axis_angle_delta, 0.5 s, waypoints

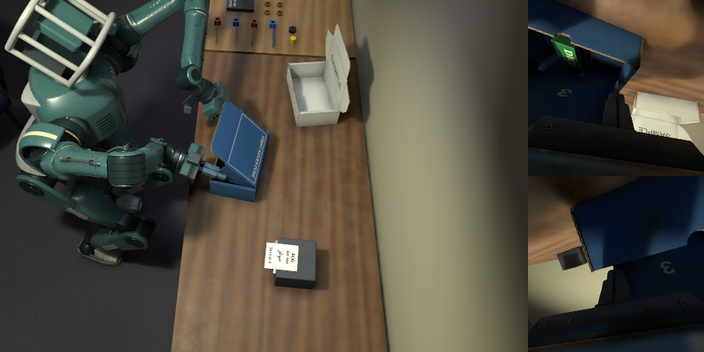R 490 -105 99, 97 -5 -22, 7 99 7, 2. L 488 89 125, 70 0 -72, -8 99 -7, 2. Base. Camera 694 -862 1374, -6 52 -85, 98 20 6

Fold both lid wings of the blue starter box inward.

right position: -0.2 0.0 -1.2; rotation: 0.02 -1.00 -0.02 6.0; gripper: 0.0
left position: -0.5 -0.1 -1.1; rotation: -0.07 -0.99 -0.07 6.1; gripper: 0.0
base: 0.0 0.0 0.0
